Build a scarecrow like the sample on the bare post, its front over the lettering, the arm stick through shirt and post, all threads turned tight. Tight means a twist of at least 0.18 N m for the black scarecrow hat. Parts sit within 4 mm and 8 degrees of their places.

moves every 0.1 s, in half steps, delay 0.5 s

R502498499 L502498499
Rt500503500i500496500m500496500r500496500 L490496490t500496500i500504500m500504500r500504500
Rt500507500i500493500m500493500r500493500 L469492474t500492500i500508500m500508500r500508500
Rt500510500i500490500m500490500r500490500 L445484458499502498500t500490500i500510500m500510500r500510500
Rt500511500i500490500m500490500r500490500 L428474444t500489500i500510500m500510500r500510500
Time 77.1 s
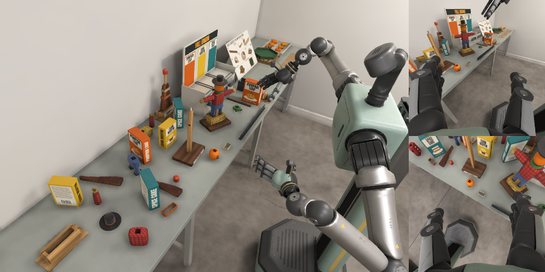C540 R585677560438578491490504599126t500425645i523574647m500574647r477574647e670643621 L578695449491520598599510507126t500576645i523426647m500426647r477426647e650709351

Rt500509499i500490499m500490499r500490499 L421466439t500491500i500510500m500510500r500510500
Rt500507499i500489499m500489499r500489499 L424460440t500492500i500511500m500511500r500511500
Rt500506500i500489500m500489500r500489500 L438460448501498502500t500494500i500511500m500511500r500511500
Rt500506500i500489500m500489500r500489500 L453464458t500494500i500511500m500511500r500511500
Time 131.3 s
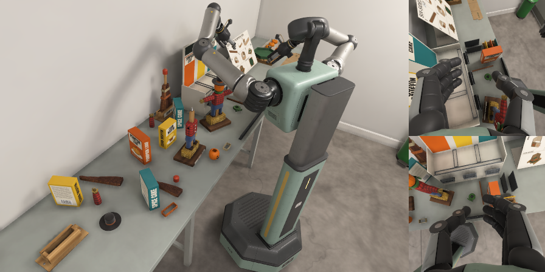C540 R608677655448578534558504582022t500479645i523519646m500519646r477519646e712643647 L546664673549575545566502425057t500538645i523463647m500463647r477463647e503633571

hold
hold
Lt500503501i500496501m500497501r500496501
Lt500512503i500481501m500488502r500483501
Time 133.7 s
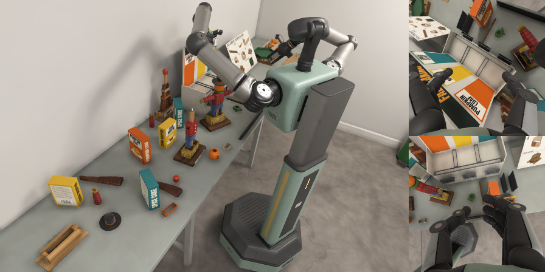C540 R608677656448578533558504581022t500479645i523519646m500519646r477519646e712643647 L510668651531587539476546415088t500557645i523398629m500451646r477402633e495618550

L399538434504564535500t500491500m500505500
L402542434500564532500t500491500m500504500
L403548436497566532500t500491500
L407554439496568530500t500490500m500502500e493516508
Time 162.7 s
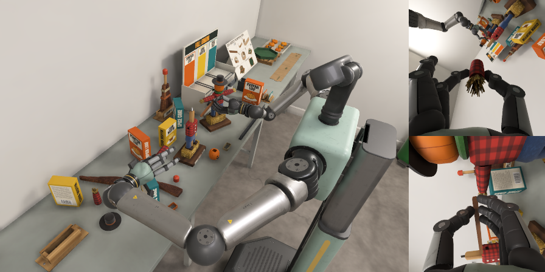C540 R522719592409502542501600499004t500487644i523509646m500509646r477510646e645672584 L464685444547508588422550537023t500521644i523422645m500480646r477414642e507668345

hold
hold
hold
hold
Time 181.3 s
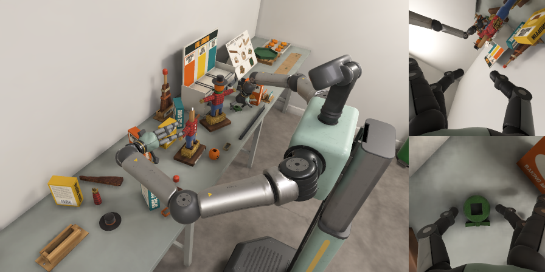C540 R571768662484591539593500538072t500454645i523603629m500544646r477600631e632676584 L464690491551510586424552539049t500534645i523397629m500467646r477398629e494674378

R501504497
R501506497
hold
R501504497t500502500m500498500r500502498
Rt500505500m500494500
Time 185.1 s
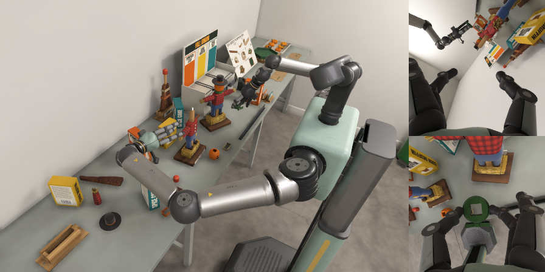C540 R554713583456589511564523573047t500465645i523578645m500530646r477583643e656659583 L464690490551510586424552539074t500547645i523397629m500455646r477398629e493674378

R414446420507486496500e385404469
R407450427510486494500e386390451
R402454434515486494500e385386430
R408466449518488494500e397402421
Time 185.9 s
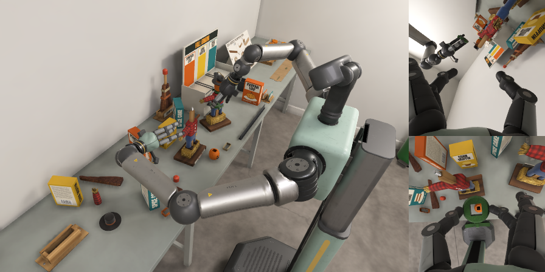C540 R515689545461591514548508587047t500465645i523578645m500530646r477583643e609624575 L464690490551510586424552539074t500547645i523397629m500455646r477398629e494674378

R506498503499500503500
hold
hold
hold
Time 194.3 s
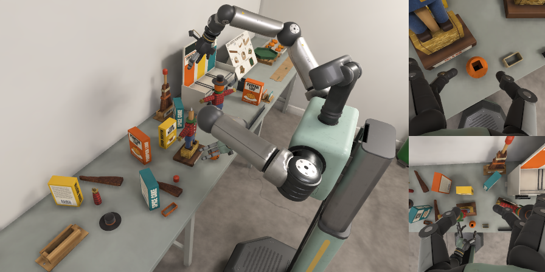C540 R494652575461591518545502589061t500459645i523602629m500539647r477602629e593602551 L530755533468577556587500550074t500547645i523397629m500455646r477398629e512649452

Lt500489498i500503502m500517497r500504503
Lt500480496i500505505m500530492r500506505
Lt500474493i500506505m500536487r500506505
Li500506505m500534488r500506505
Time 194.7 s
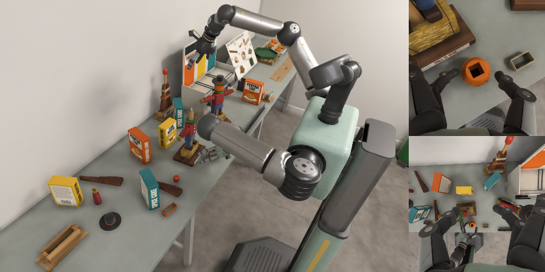C540 R493652575462591518545502589061t500459645i523602629m500539647r477602629e593602551 L528763536468577556587500549062t500541645i523397629m500461646r477398629e511658453

Lt500473493i500506505m500536487r500506505
Lt500475494i500506505m500535488r500507505
Li500507505m500534489r500507504
Lt500476494i500505503m500533489r500507504
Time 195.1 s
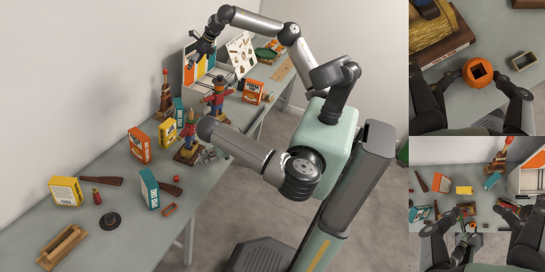C540 R494652575461590518545502589061t500459645i523602629m500539647r477602629e593602551 L528763536468576556587500549051t500537645i523401632m500468646r477402632e511658452

L501492497t500478495m500532490r500507504
L501468497i500503502m500532490r500507504
L498438497t500479495i500505503m500531490r500507504
L494406494502498499500
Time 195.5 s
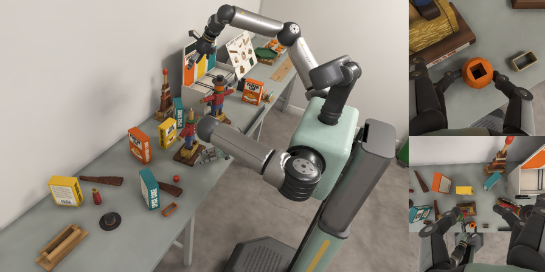C540 R493652575462591518545502589061t500459645i523602629m500539647r477602629e593602551 L528763536468576556587500549050t500535644i523408638m500467646r477410639e511658452

L491384492500496500500i500502501r500504502
L491374492500496500500i500501500
L490370490500494500500i500501500m500530491
L488372491i500502501
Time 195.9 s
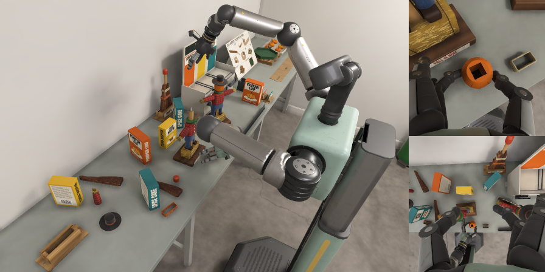C540 R493652575462591518545502589061t500459645i523602629m500539647r477602629e593602551 L528759536468576556587500549050t500535645i523412640m500467646r477417643e510654451

L486370492500496500500i500504502r500501500
L483368491500494500500
L482370492500494500500
L476372495500496500500
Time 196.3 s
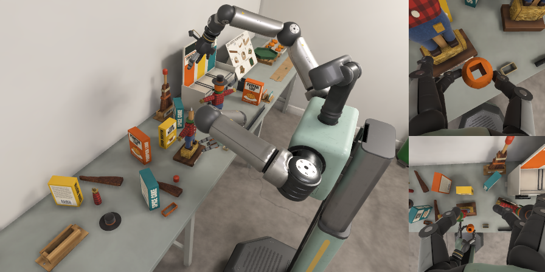C540 R493652575461591518545502589061t500459645i523602629m500539647r477602629e593602551 L526734535467576556586500551050t500535645i523416643m500467646r477421645e509637445

L470384496500496500500
L465408499e508460470
L467438503
L478468501
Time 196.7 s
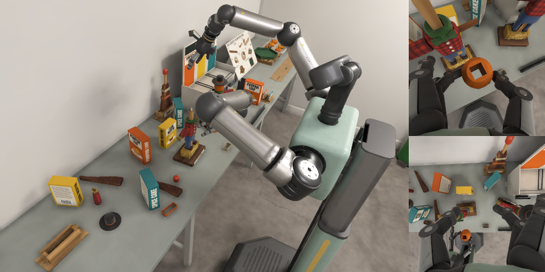C540 R493652575462591518545502589061t500459645i523602629m500539647r477602629e593602551 L522706533465576555584500554050t500535645i523420644m500467646r477423645e510621437

L493490500
hold
hold
hold
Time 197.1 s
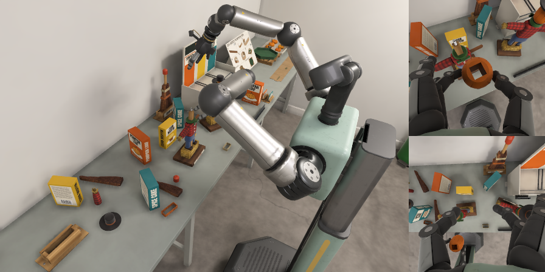C540 R493652575461590518545502589061t500459645i523602629m500539647r477602629e593602551 L516684533464576554583500556050t500535645i523420644m500467646r477422645e512611429

hold
L496498498
L472500507500498500500
L446500518
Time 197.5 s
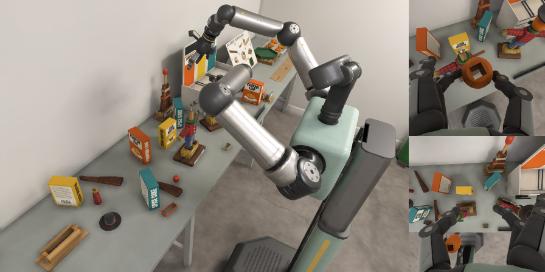C540 R493652575462591518545502589061t500459645i523602629m500539647r477602629e594602551 L514682534464576554583500556050t500535645i523420644m500467646r477422645e512611429

L431502524499500503500
L427504526499500503500
L442510520
L464520509
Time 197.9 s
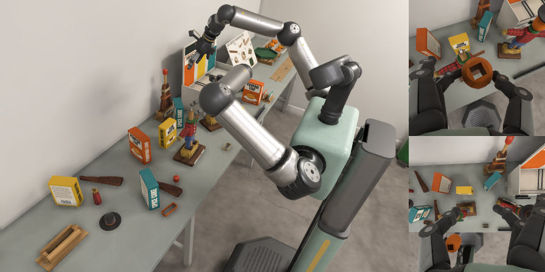C540 R494652575461590518545502589061t500459645i523602629m500539647r477602629e594602551 L511682534463576553582500557050t500535645i523420644m500467646r477422645e511612429

L483526503
L497526499
L502524496
L502526496
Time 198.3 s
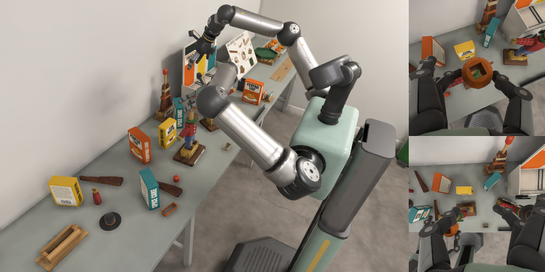C540 R493652575462591518545501589061t500459645i523602629m500539647r477602629e593602551 L496684540463576553582501557050t500535645i523420644m500467646r477422645e509616430

L501526497
L502530496
L502536496
L502542496
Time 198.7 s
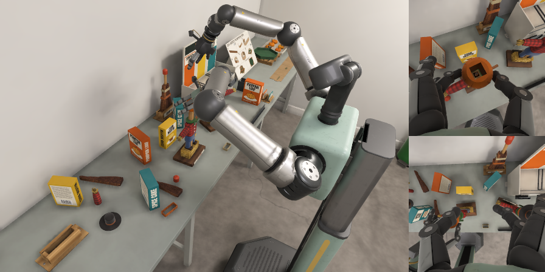C540 R493652575461590518545502589061t500459645i523602629m500539647r477602629e594602551 L494690541462576553582501557050t500535645i523420644m500467646r477422645e508619431

L502536496
L502526496
L502512496
hold
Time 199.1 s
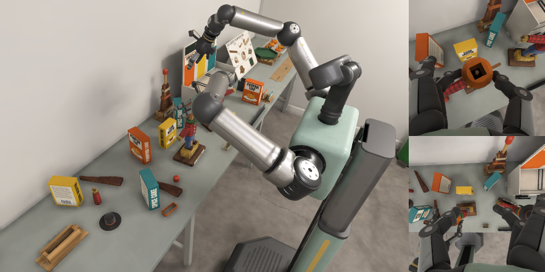C540 R493652575462591518545502589061t500459645i523602629m500539647r477602629e594602551 L494697541462576553582501557050t500535645i523420644m500467646r477422645e506623432

hold
hold
Lt500489498m500516497
Lt500501500m500501500
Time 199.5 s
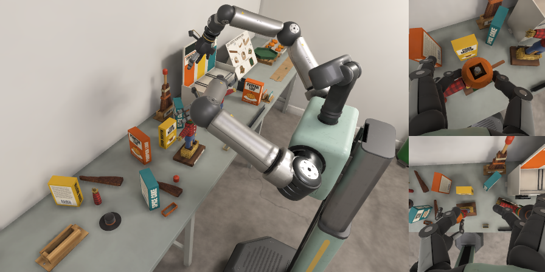C540 R493652575462590518545501589061t500459645i523602629m500539647r477602629e594602551 L494702541462576553582501557050t500535644i523420645m500467646r477422645e505626433

L502502496m500499500
Lt500501500
Lt500501500
R502498496 Lt500501500m500501500
Lt500505500i500499499m500496500r500498499
L501494495t500510500i500488493m500491500r500488493
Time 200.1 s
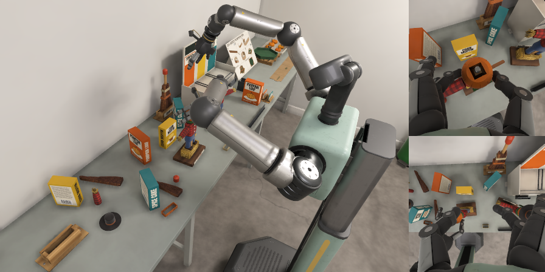C540 R493652575462591518545502589061t500459645i523602629m500539647r477602629e593602551 L495702541462576553582501557054t500537645i523420645m500465647r477422645e505626433

L510476485t500508500i500486492m500490500r500486492
L515454470t500505500i500484490m500494500r500486492
L515446454i500488491m500499500r500485490
L503454438500496500500i500491493r500488492e494468450
L483472415503482494500i500494495e486478436
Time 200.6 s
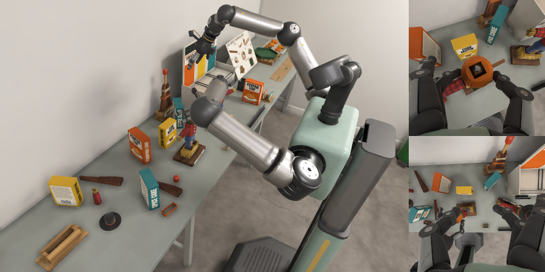C540 R493652575462591518545502589061t500459645i523602629m500539647r477602629e594602551 L495703541463576553582501557058t500539645i523420644m500463647r477422645e505626433

L464486394507466489500r500496497
L453500384508454486500i500499499
L453508384509446483500i500499499
L454514385511440482500r500499499
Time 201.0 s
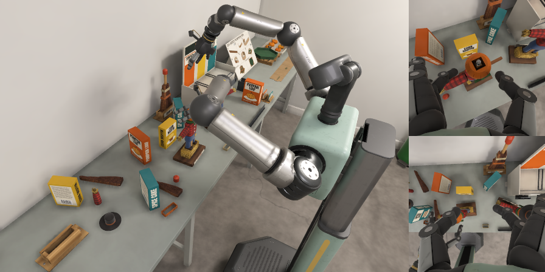C540 R494652575461590518545502589061t500459645i523602629m500539647r477602629e594602551 L497694534462576553582501557071t500545645i523403634m500456647r477404634e505619425

L457520386510438481500i500498498e493504444
L455526387511434480500e502488448
L455528390511432480500e509480456
L455532390513428479500e506488459
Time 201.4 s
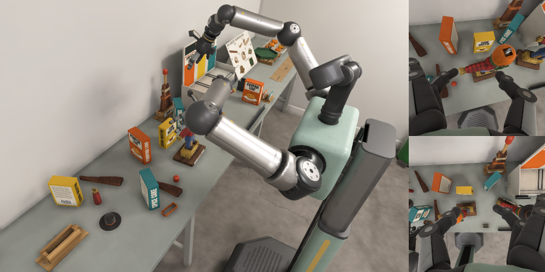C540 R493652575462591518545501589061t500459645i523602629m500539647r477602629e594602551 L489692511455577546563491577071t500545645i523399631m500456647r477398630e500618408

L457536393513426479500i500497497e497508458
L459538397512426477500e492522458
L457542398512428477500e498514460
L457544398513428479500e498516460
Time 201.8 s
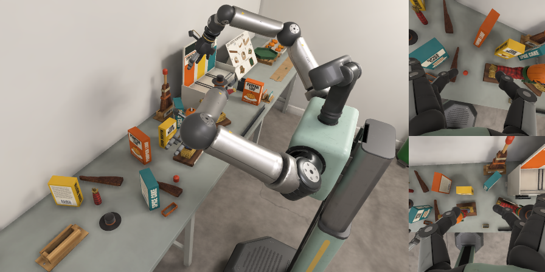C540 R493652575461590518545501589061t500459645i523602629m500539647r477602629e594602551 L478698483449581528512475596071t500545645i523399631m500456647r477398629e501617395

L459544401513428479500e493528456
L459548401513428479500e490542455
L458552400513426479500e492546454
L459556401513428479500e494548455
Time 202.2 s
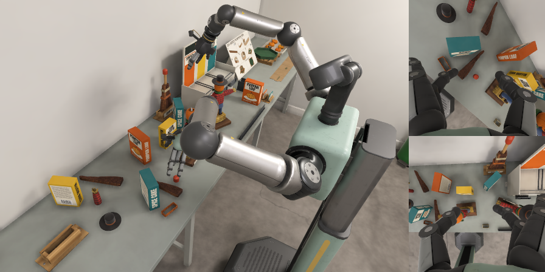C540 R493652575462591518545501589061t500459645i523602629m500539647r477602629e593602551 L468707460454588509456468584071t500545645i523399631m500456647r477397629e500619385

L458560400513430479500e497548455
L458562400511434480500e498550460
L459562401512436481500e498554464
L459564401511440482500e500552468
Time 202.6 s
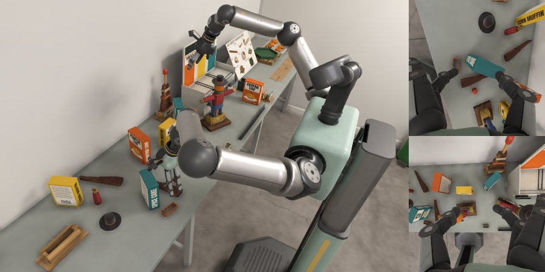C540 R493652575461590518545501589061t500459645i523602629m500539647r477602629e594602551 L460716441465594498419471550071t500545645i523399631m500456647r477397629e499626373

L460566403509444483500
L461566405508450486500
L462566406507456489500
L467556415505474493500
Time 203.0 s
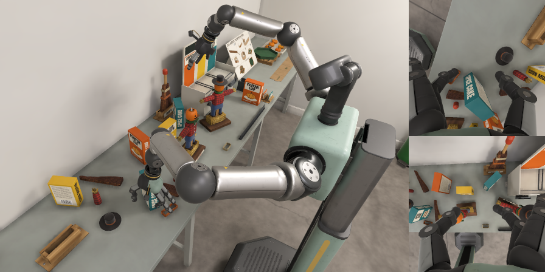C540 R493652575462590518545501589061t500459645i523602629m500539647r477602629e594602551 L450730419484599494401484499071t500545645i523399631m500456647r477397629e499637363

L473542430502490499500
L486520460e499522498
L497504488e498514501
hold
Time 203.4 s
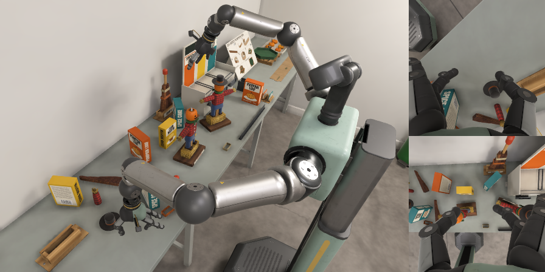C540 R493652575462590518545501589061t500459645i523602629m500539647r477602629e594602551 L441745398498600498409498459071t500545645i523399631m500456647r477397629e499648359

hold
hold
hold
L504496502
